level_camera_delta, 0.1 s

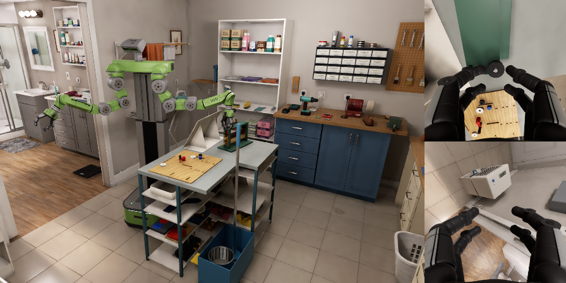R -1252 631 1961, -56 71 -44, -55 -71 -43, 53, tips 19 -34 146, 18 35 146, -18 35 146, -18 -34 146. L 133 689 2160, 0 100 0, 72 0 -69, 33, tips 19 24 147, 18 -25 147, -18 -25 146, -18 24 147. Base. Camera 896, 0 35 94, 100 -1 0

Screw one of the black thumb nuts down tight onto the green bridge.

R500500500500500500501t500500500i500500500m500500500r500500500 L508500496500438500501t500500500i500500500m500500500r500500500 B500500500
